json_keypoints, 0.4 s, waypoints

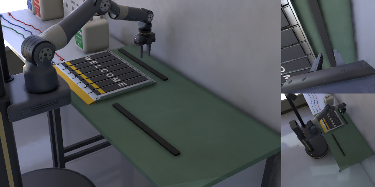R 700 106 71, 0 0 -100, 100 0 0, 37. Base. Camera -513 -1577 1026, 50 71 -50, 82 -57 2
{"arm": {"points": [699.9, 106.7, 190.6, 671.6, 106.5, 70.5, 729.0, 106.3, 70.7]}, "base": [0.0, 0.0, 0.000]}

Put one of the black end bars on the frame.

{"arm": {"points": [699.7, 135.3, 143.9, 671.3, 135.1, 23.8, 728.8, 135.0, 24.0]}}
